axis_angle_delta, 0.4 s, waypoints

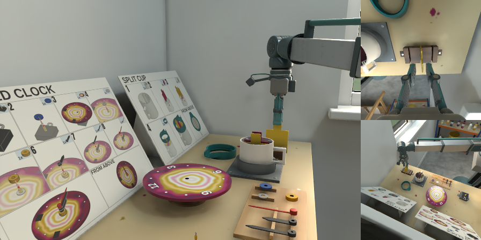R 822 513 117, -1 0 -100, 100 0 -1, 24. Camera -163 441 312, 90 38 -20, 39 -92 -1

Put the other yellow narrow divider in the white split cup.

position: 0.0 0.0 -1.6
